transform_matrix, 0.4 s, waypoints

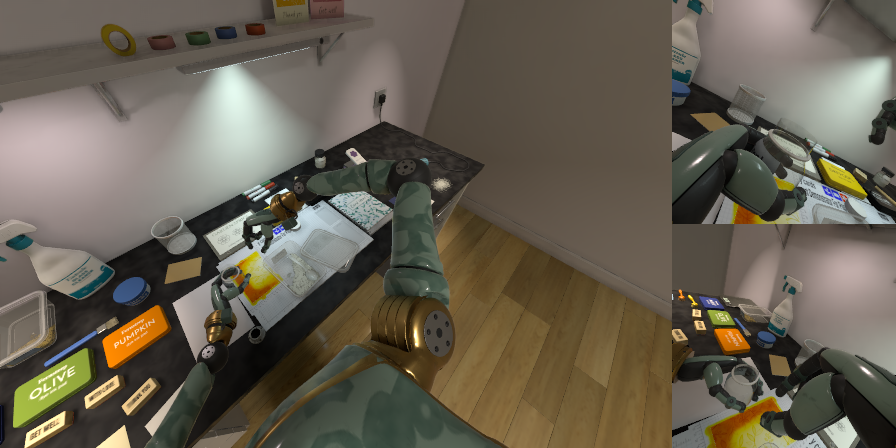R 446 -201 927, -7 42 -90, 92 37 10, 11, tips 13 22 105, 13 56 105, 5 36 62. L 472 -145 844, 15 -96 -23, -99 -15 0, 22, tips 13 -22 103, 17 -60 104, 4 -55 105. Camera 103 -66 1387, 38 -52 -76, -80 -60 0
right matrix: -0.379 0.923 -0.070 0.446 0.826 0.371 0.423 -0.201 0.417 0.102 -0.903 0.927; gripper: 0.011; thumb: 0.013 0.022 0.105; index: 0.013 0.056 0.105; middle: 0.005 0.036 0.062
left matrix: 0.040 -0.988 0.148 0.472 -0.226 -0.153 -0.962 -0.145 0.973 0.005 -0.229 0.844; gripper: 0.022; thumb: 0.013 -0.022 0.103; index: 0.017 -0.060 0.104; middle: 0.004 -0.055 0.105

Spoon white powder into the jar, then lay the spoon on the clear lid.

right matrix: -0.726 0.680 -0.108 0.436 0.665 0.733 0.142 -0.227 0.176 0.031 -0.984 0.904; gripper: 0.009; thumb: 0.013 0.024 0.105; index: 0.013 0.055 0.105
left matrix: 0.039 -0.988 0.148 0.472 -0.226 -0.153 -0.962 -0.145 0.973 0.004 -0.230 0.844; gripper: 0.008; thumb: 0.014 -0.036 0.100; index: 0.018 -0.052 0.103; middle: 0.004 -0.046 0.101
